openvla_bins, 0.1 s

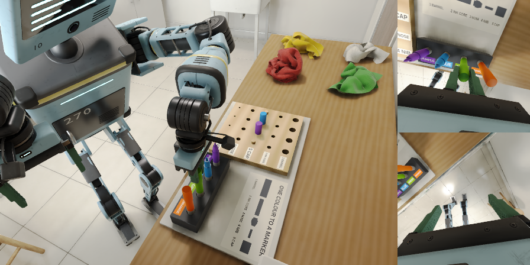R -299 101 524, 9 71 70, -75 51 -42, 110. L -4 110 684, 9 71 70, -42 66 -62, 23. Base. Camera 702, -9 -71 -70

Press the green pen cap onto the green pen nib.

128 128 128 128 128 128 255 128 130 130 128 128 128 0 128 128 128
